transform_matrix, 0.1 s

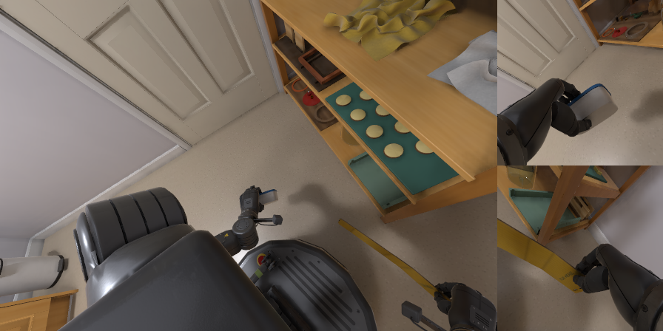R 375 -213 302, 0 1 -100, 100 -2 0, 0, tips 16 39 124, 22 52 126, 4 51 125, -12 49 122, -27 49 108. L 255 336 292, 11 15 -98, -61 -77 -19, 40, tips 16 -17 125, 21 -73 126, 4 -72 125, -13 -71 122, -27 -69 109. Base. Head 47 45. Camera 294 57 992, 6 52 -85, 63 -68 -37
right matrix: 0.015 1.000 -0.003 0.375 1.000 -0.015 0.008 -0.213 0.008 -0.003 -1.000 0.302; gripper: 0.000; thumb: 0.016 0.039 0.124; index: 0.022 0.052 0.126; middle: 0.004 0.051 0.125; ring: -0.012 0.049 0.122; little: -0.027 0.049 0.108
left matrix: 0.784 -0.610 0.113 0.255 -0.621 -0.769 0.153 0.336 -0.006 -0.190 -0.982 0.292; gripper: 0.040; thumb: 0.016 -0.017 0.125; index: 0.021 -0.073 0.126; middle: 0.004 -0.072 0.125; ring: -0.013 -0.071 0.122; little: -0.027 -0.069 0.109
base: 0.000 0.000 0.000
head: 0.820 0.784

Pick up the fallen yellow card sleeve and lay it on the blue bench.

right matrix: 0.015 1.000 -0.001 0.375 1.000 -0.015 0.006 -0.213 0.006 -0.001 -1.000 0.303; thumb: 0.018 0.065 0.112; index: 0.019 0.034 0.117; middle: 0.004 0.047 0.122; ring: -0.012 0.047 0.120; little: -0.026 0.048 0.109
left matrix: 0.784 -0.610 0.115 0.255 -0.621 -0.769 0.151 0.336 -0.004 -0.189 -0.982 0.293; gripper: 0.025; thumb: 0.016 -0.053 0.114; index: 0.021 -0.055 0.121; middle: 0.004 -0.063 0.123; ring: -0.013 -0.066 0.121; little: -0.028 -0.068 0.109
base: -0.015 0.021 -0.063
head: 0.817 0.784
